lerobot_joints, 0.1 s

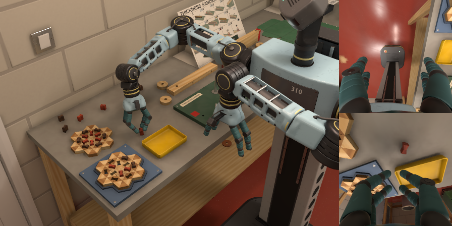R joints 64 101 -74 107 -73 72 23, 375 -443 81, 9 28 -96, -94 34 1, 17, tips 19 -16 131, 19 17 132, -19 15 131, -19 -16 131. L joints 105 9 -80 100 -73 99 4, 345 -51 245, 0 0 -100, 0 -100 0, 112, tips 19 66 131, 19 -66 131, -19 -66 131, -19 66 131. Torso joints 685. Base. Camera 1040 441 1001, -54 -58 -61, -71 70 -3
{"right_j1.pos": 63.6, "right_j2.pos": 100.5, "right_j3.pos": -74.1, "right_j4.pos": 107.1, "right_j5.pos": -72.5, "right_j6.pos": 72.2, "right_j7.pos": 23.1, "right_grip.pos": 15, "right_thumb_x.pos": 18.7, "right_thumb_y.pos": -16.3, "right_thumb_z.pos": 131.0, "right_index_x.pos": 18.6, "right_index_y.pos": 16.5, "right_index_z.pos": 131.6, "right_middle_x.pos": -18.6, "right_middle_y.pos": 15.5, "right_middle_z.pos": 130.7, "right_ring_x.pos": -18.6, "right_ring_y.pos": -15.5, "right_ring_z.pos": 130.8, "left_j1.pos": 104.9, "left_j2.pos": 8.9, "left_j3.pos": -80.0, "left_j4.pos": 99.8, "left_j5.pos": -73.2, "left_j6.pos": 99.3, "left_j7.pos": 3.6, "left_grip.pos": 100, "left_thumb_x.pos": 18.6, "left_thumb_y.pos": 66.1, "left_thumb_z.pos": 131.0, "left_index_x.pos": 18.6, "left_index_y.pos": -66.1, "left_index_z.pos": 131.0, "left_middle_x.pos": -18.6, "left_middle_y.pos": -66.1, "left_middle_z.pos": 131.0, "left_ring_x.pos": -18.6, "left_ring_y.pos": 66.2, "left_ring_z.pos": 131.0, "t1.pos": 685.2, "forward.pos": 0.0, "left.pos": 0.0, "turn_left.pos": 0.0}

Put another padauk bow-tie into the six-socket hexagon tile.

{"right_j1.pos": 65.6, "right_j2.pos": 107.6, "right_j3.pos": -80.5, "right_j4.pos": 108.6, "right_j5.pos": -68.4, "right_j6.pos": 65.7, "right_j7.pos": 23.4, "right_grip.pos": 15, "right_thumb_x.pos": 18.7, "right_thumb_y.pos": -16.5, "right_thumb_z.pos": 131.1, "right_index_x.pos": 18.6, "right_index_y.pos": 16.6, "right_index_z.pos": 131.6, "right_middle_x.pos": -18.6, "right_middle_y.pos": 15.2, "right_middle_z.pos": 130.8, "right_ring_x.pos": -18.6, "right_ring_y.pos": -15.2, "right_ring_z.pos": 130.9, "left_j1.pos": 104.8, "left_j2.pos": 8.9, "left_j3.pos": -80.0, "left_j4.pos": 99.8, "left_j5.pos": -73.2, "left_j6.pos": 99.2, "left_j7.pos": 3.5, "left_grip.pos": 100, "left_thumb_x.pos": 18.6, "left_thumb_y.pos": 66.1, "left_thumb_z.pos": 131.0, "left_index_x.pos": 18.6, "left_index_y.pos": -66.1, "left_index_z.pos": 131.0, "left_middle_x.pos": -18.6, "left_middle_y.pos": -66.1, "left_middle_z.pos": 131.0, "left_ring_x.pos": -18.6, "left_ring_y.pos": 66.2, "left_ring_z.pos": 131.0, "t1.pos": 685.5, "forward.pos": 0.0, "left.pos": 0.0, "turn_left.pos": 0.0}
